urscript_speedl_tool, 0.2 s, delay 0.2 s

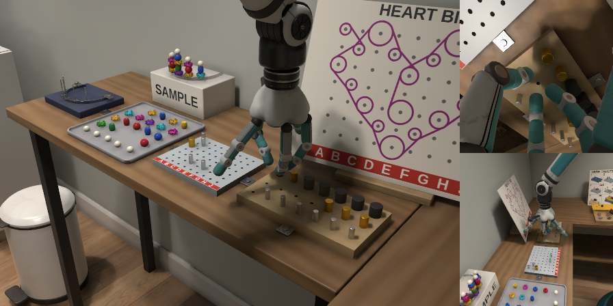R 84 416 745, 0 100 0, 71 0 -70, 22, tips 0 -19 147, 113 -36 129, 11 15 147, -12 16 147, -113 -36 129. Base. Camera 1280, 0 47 88, 100 1 0

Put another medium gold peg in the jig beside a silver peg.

speedl(in_tool([-0.012, 0.228, -0.001, 0.00, 0.00, 0.00]), a=5)
rq_move(219)
set_thumb([0.000, 0.000, 0.000])
set_index([0.000, 0.000, 0.000])
set_middle([0.000, 0.000, 0.000])
set_ring([0.000, 0.000, 0.000])
set_little([0.000, 0.000, 0.000])
set_base([0.000, 0.000, 0.00])
